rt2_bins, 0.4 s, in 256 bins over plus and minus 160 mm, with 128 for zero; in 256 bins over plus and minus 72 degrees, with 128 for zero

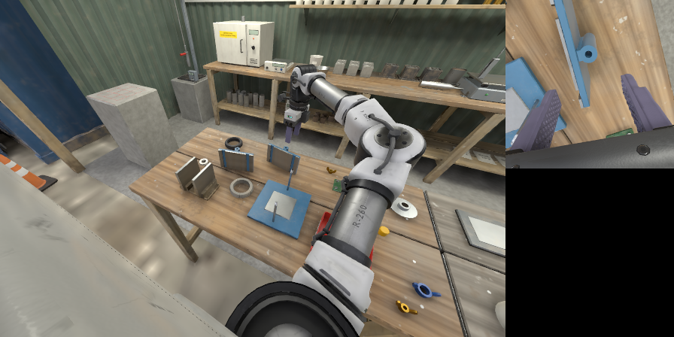R 846 172 175, -1 0 -100, 99 -17 -1, 62. Base. Camera 243 39 562, 64 34 -69, 47 -88 0

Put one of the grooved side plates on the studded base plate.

0 131 131 115 129 128 125 110 128 128 128
